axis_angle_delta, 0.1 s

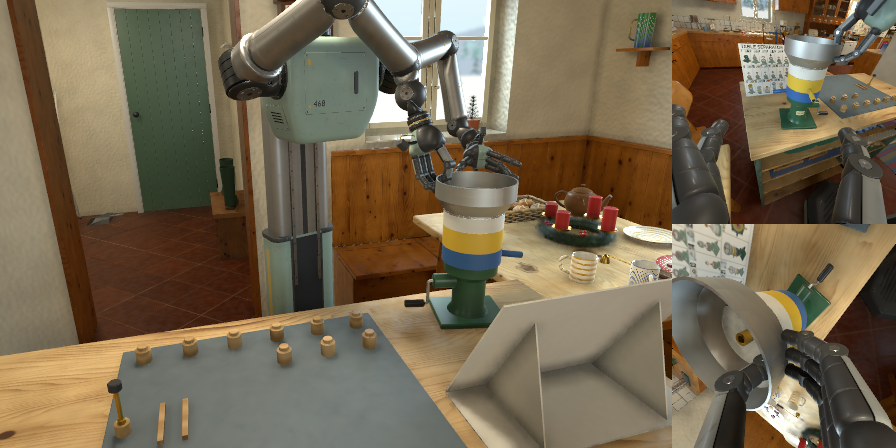R 421 118 323, 44 8 -90, -88 -16 -44, 0, tips 0 -10 145, 23 6 147, 0 8 146, -23 6 146. L 294 422 291, 75 -61 -27, -63 -78 1, 126, tips 0 74 145, 23 -103 129, 0 -73 147, -23 -102 129. Base. Camera 1246 -729 607, -80 52 -31, 55 84 -2

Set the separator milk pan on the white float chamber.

right position: 0.0 0.0 0.0; rotation: 0.07 -1.00 -0.01 0.5; gripper: 7.0; thumb: 0.0 -4.4 0.6; index: 0.0 7.0 -0.4; middle: 0.0 4.6 0.5; ring: 0.0 7.2 -0.3
left position: 0.0 0.0 0.0; thumb: 0.0 0.0 0.0; index: 0.0 0.1 0.1; middle: 0.0 0.0 0.0; ring: 0.0 0.0 0.0
base: 0.0 0.0 0.0
